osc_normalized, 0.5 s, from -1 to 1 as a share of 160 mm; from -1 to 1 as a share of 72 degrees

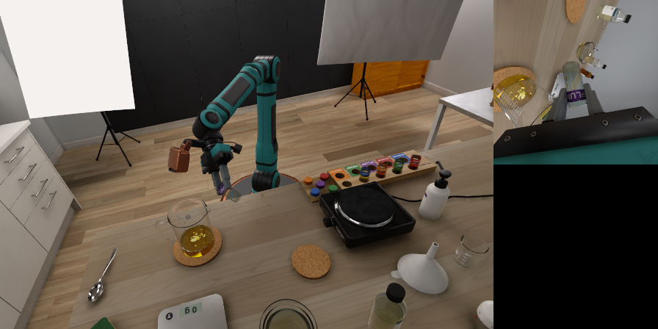R 573 -281 1102, 86 -4 -50, 43 56 70, 31. Base. Camera 1166 -327 1603, -79 17 -59, 28 95 -12

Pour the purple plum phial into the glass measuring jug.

[-0.213, 0.712, -0.133, -0.227, 0.046, 0.150, 0.98, 0.000, 0.000, 0.000]
